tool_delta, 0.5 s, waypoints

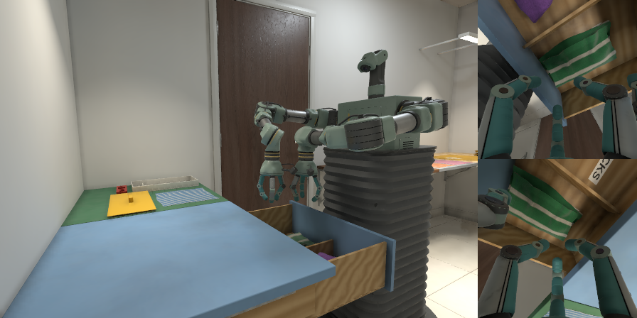R 121 259 929, -3 100 -2, -90 -4 -44, 30, tips 0 -24 147, 20 11 147, -20 11 147. L 260 267 958, -3 100 -1, -90 -4 -44, 60, tips 0 38 147, 33 -19 147, -33 -19 147. Base. Camera 1104, 0 11 99, 100 2 0

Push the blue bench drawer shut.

R473404456501500500481t500509500i493497500m506497500 L617498459500500500501t500501500i501500500m500500500 B500500500
